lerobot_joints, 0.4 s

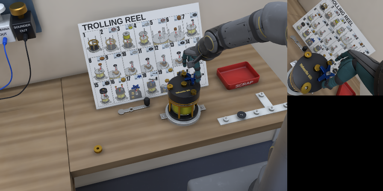R joints 20 15 26 117 -12 13 5, 512 60 981, 0 0 -100, 98 17 0, 49, tips 13 -3 104, 13 81 105, 5 37 62. Torso joints 578. Base. Camera -220 350 1658, 70 -13 -70, -23 -97 -6
{"j1.pos": 19.8, "j2.pos": 14.7, "j3.pos": 26.5, "j4.pos": 117.4, "j5.pos": -12.2, "j6.pos": 12.6, "j7.pos": 4.9, "grip.pos": 60, "thumb_x.pos": 13.1, "thumb_y.pos": -2.6, "thumb_z.pos": 104.4, "index_x.pos": 13.0, "index_y.pos": 80.9, "index_z.pos": 105.2, "middle_x.pos": 5.2, "middle_y.pos": 36.6, "middle_z.pos": 62.3, "t1.pos": 578.0, "forward.pos": 0.0, "left.pos": 0.0, "turn_left.pos": 0.0}

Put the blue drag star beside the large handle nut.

{"j1.pos": 20.4, "j2.pos": 13.9, "j3.pos": 27.0, "j4.pos": 118.6, "j5.pos": -11.7, "j6.pos": 12.2, "j7.pos": 4.4, "grip.pos": 50, "thumb_x.pos": 13.1, "thumb_y.pos": 3.0, "thumb_z.pos": 104.5, "index_x.pos": 13.0, "index_y.pos": 74.2, "index_z.pos": 105.4, "middle_x.pos": 5.2, "middle_y.pos": 36.6, "middle_z.pos": 61.2, "t1.pos": 578.0, "forward.pos": 0.1, "left.pos": -0.1, "turn_left.pos": 0.0}
